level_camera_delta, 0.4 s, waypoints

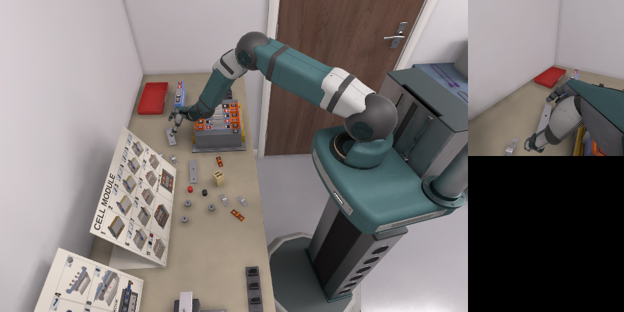R -279 816 923, -60 78 -14, -24 -1 97, 57, tips 15 -3 124, 15 96 125, 6 43 74. Base. Camera 936, -1 74 67, 100 1 0

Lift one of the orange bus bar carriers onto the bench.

R607480618500521493499t500500500i500500500m499500500 B500500500
